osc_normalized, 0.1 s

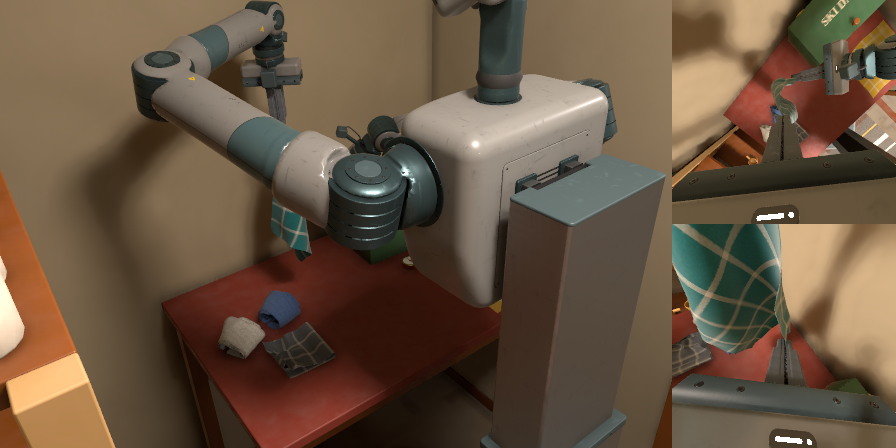R 692 -46 248, 47 53 -70, 76 -65 2, 2. L 660 53 480, 6 -6 -100, -65 -76 0, 1. Base. Camera -520 660 980, 73 -46 -50, -56 -82 -7

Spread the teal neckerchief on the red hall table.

[-0.029, -0.046, 0.024, -0.046, 0.025, 0.038, 0.98, -0.025, 0.004, -0.005, 0.003, -0.006, -0.099, 1.00, 0.000, 0.000, 0.000]
